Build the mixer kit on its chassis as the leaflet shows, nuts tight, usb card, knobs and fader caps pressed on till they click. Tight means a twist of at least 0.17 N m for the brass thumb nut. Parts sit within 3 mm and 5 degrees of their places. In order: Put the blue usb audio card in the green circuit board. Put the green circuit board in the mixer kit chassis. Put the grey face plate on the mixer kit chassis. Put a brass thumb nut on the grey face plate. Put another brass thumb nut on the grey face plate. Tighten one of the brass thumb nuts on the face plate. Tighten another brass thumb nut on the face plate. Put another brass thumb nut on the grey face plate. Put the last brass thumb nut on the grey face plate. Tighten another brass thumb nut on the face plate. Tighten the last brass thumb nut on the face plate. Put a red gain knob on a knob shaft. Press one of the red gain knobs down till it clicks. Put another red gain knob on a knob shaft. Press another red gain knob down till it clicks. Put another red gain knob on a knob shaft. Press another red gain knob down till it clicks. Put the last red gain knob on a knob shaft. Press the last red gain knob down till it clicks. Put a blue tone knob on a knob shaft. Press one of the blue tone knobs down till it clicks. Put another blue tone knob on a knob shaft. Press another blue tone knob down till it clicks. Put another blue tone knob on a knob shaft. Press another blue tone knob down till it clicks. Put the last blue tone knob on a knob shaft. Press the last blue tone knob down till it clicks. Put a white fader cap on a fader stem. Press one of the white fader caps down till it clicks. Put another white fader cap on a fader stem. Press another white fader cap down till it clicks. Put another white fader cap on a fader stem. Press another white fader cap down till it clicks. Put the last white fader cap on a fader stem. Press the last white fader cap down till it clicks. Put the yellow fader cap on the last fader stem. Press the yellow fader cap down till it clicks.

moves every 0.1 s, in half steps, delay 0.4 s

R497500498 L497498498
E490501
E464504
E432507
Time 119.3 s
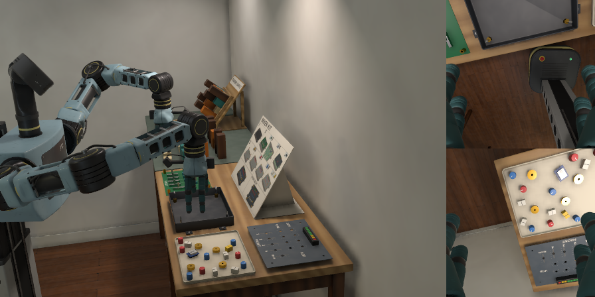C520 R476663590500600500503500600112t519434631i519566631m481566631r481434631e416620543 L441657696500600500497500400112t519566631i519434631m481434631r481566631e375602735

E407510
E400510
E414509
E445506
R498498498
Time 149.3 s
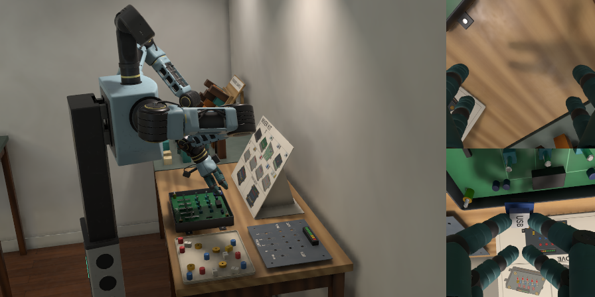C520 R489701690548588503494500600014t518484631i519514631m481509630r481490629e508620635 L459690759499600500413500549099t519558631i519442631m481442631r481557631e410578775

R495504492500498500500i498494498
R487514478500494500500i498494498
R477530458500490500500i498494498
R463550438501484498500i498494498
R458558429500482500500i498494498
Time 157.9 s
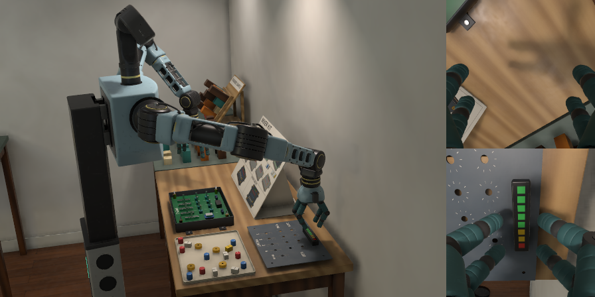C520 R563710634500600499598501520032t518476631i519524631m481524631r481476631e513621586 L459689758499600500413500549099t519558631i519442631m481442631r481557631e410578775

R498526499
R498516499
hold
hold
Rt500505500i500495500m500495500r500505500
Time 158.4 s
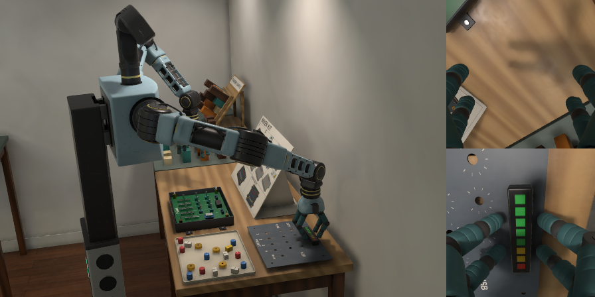C520 R563719634500600500598500520032t518476631i519524631m481524631r481476631e513627589 L459689758499600500413500549099t519558631i519442631m481442631r481557631e410578775

hold
Rt500505500i500495500m500495500r500505500
Rt500505500i500495500m500495500r500505500
Rt500505500i500495500m500495500r500505500
Rt500505500i500498500m500495500r500505500
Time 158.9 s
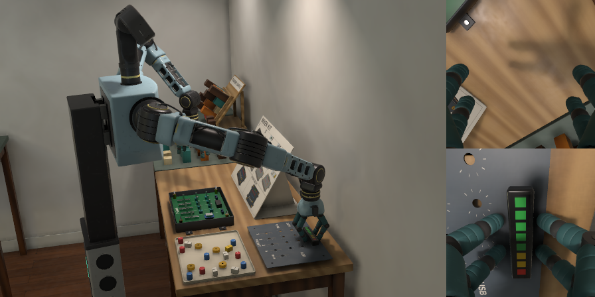C520 R563721634500600500598500520028t518478631i519522631m481522631r481477631e513628590 L459689758499600500413500549099t519558631i519442631m481442631r481557631e410578775

Rt500500499i500501500m500501500r500506500
Rt500513495i500481492m500481492r500518492
Rt500525487i500463478m500464478r500535479
Rt500532480i500454464m500454464r500544465
R499500497500500500500i500455466m500455466r500543467
Rt500530482
hold
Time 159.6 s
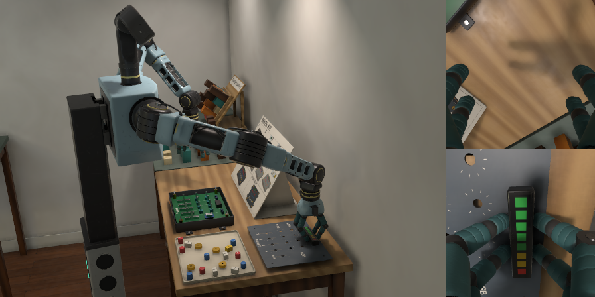C520 R563721634500600500598500520018t518484631i519518631m481518631r481484631e513628590 L459689758499600500413500549099t519558631i519442631m481442631r481557631e410578775

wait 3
R498498499
R498490499
R496476499
R492452497
R484432496
R458424493
R427424491499500502500
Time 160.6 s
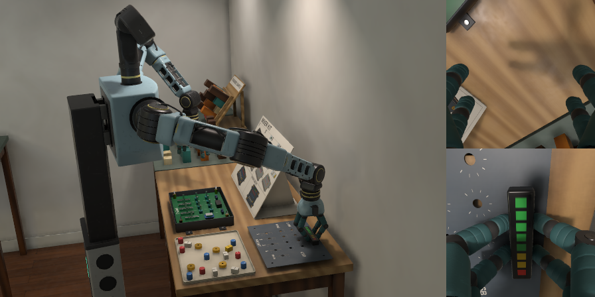C520 R563720634500600500598500520015t518485630i519516631m481516631r481485631e513628590 L459689758499600500413500549099t519558631i519442631m481442631r481557631e410578775

R398442489
R381464487499500504500
R372484494
R370494506500500506500e484488469
R376500530e498494495
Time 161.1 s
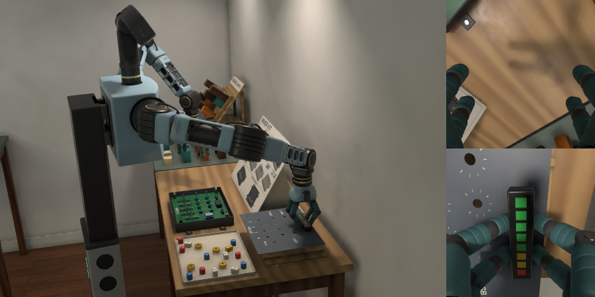C520 R555706633501600500598499520015t518485630i519516631m481516631r481485631e511619580 L459689758499600500413499549099t519558631i519442631m481442631r481557631e410578775

R384502551500500506500e511502521
R394502574498500506500
R406502589498500506500
R419502600500500506500
R427502608
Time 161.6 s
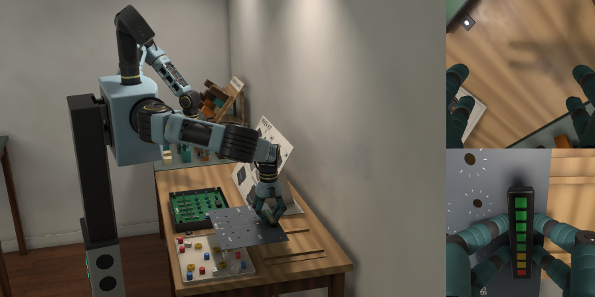C520 R527703635500600500598500520015t518485630i519516631m481516631r481485631e507615569 L459689758499600500413499549099t519558631i519442631m481442631r481557631e410578775

R433500610501500504500
R436500613501500504500
R439500614
R441502615
R444502614501500503500
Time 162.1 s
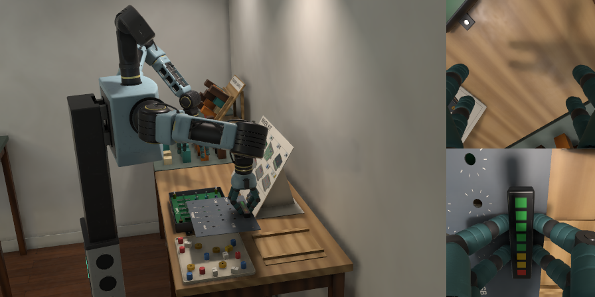C520 R508705657497600499598503520015t518485630i519516631m481516631r481485631e513619585 L459689758499600500413499549099t519558631i519442631m481442631r481557631e410578775

R447502611
R454500598
R460500581
R471498556
R481498534
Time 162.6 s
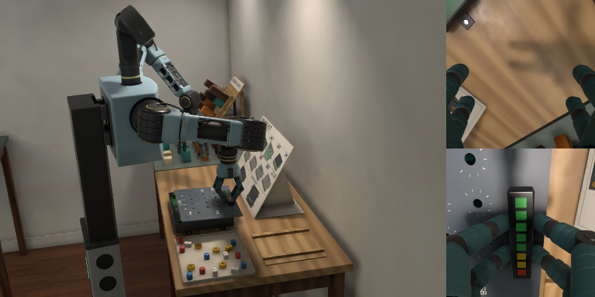C520 R494706684496600498598505519015t518485630i519516631m481516631r481485631e514625612 L459689758499600500413499549099t519558631i519442631m481442631r481557631e410578775

hold
R497498503
hold
R499496497501500503500
R499496497
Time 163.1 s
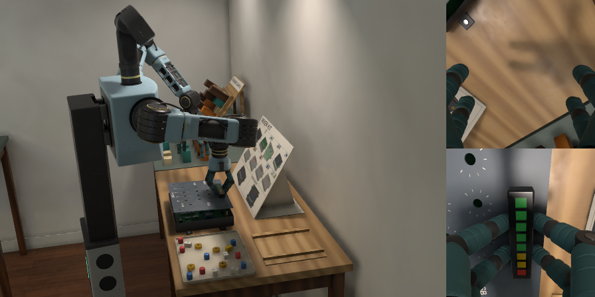C520 R487706699495600498598505519015t518485630i519516631m481516631r481485631e509628629 L459689758499600500413500549099t519558631i519442631m481442631r481557631e410578775

hold
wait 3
R501498496
hold
Rt501529483m500455465r500543466
R497496497499500502500
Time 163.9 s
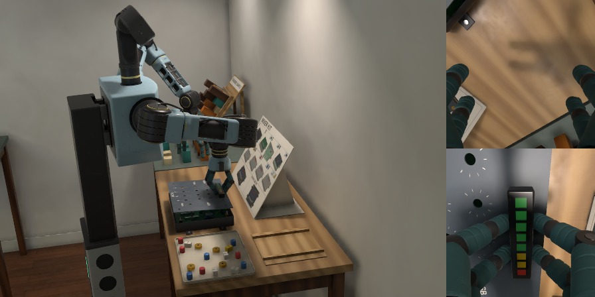C520 R487706699495600499598505519015t518485630i519516631m481516631r481485631e509628629 L459689758499600500413500549099t519558631i519442631m481442631r481557631e410578775

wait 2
R499500497500500500500
R499504497501500496500
R499508497502498494500
R497506497502498494500
R499506497
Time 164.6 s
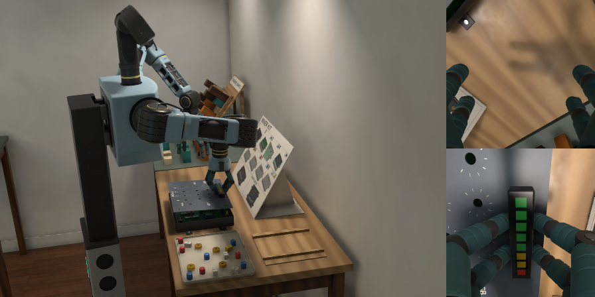C520 R487706699494600499598506519015t519485630i519516631m481516631r481485631e509628629 L459689758499600500413500549099t519558631i519442631m481442631r481557631e410578775

R499506497
R499508497500500500500
R499510497
R499510497
R499510497
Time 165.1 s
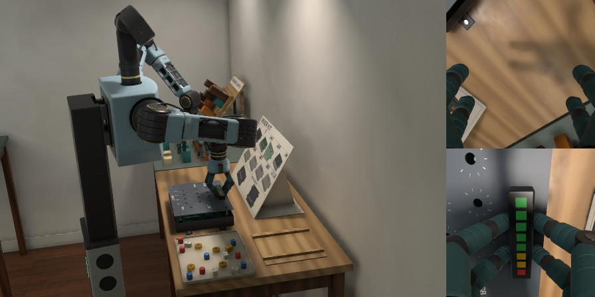C520 R487708699498600500598502520015t519485630i519516631m481516631r481485631e509628630 L459689758499600500413500549099t519558631i519442631m481442631r481557631e410578775

R497510497
R497510497
R497510497
R499510497
R499510497
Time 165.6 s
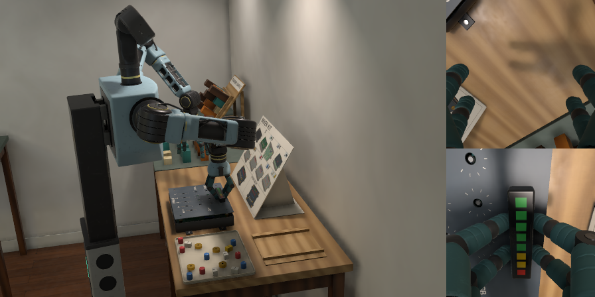C520 R487711699499600500598501520015t519485630i519516631m481516630r481485631e508630630 L459689758499600500413500549099t519558631i519442631m481442631r481557631e410578775

R499506497
hold
hold
hold
R499498497500500500500t500518492i500469483m500469483r500530483
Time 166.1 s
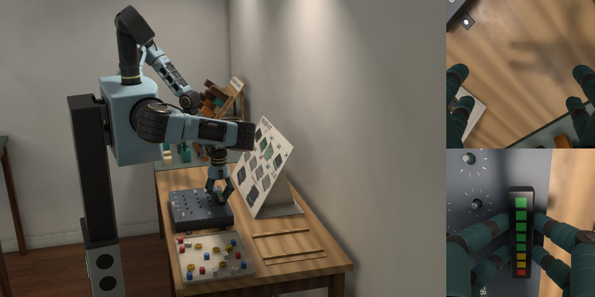C520 R487714699499600500598501520015t519485630i519516631m481516630r481485631e507631631 L459689758499600500413500549099t519558631i519442631m481442631r481557631e410578775

Rt500503499i500494498m500494498r500506498
Rt500498500i500502500m500502500r500498500
Rt500497500i500504500m500504500r500497500
R499500497t500494500i500506500m500506500r500493500
Rt500493500i500506500m500506500r500492500
Rm500504500r500494500
Ri500504500m500503500r500498500
hold
Rt500500501
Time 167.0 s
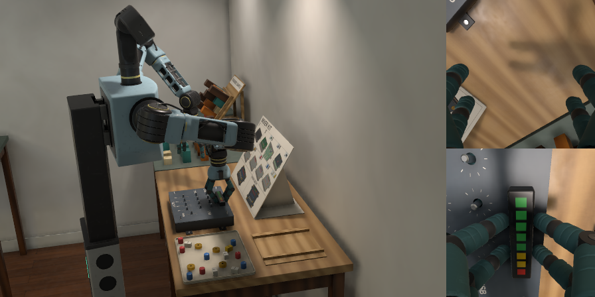C520 R487714699499600500598501520023t519481630i519520631m481520631r481481631e507632631 L459689758499600500413500549099t519558631i519442631m481442631r481557631e410578775

R499494496i500500501m500502501
R502482490m500501501
R507466475498496499500i500499500
R516450450496490499500m500499500
R524448422492484497500i500499500
R534462395491478497500i500499500
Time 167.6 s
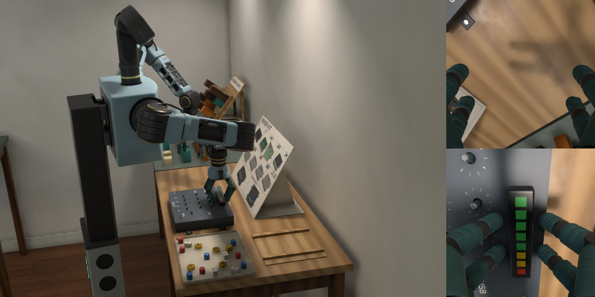C520 R487714699499600499598501520034t519476631i519526631m481525631r481476631e507632631 L459689758499600500413500549099t519558631i519442631m481442631r481557631e410578775

R540480378489476496500m500499500
R543492371486474497500
R543498371486474497500
R543498371487474495500e505466404
R543498371488474493500e498464406
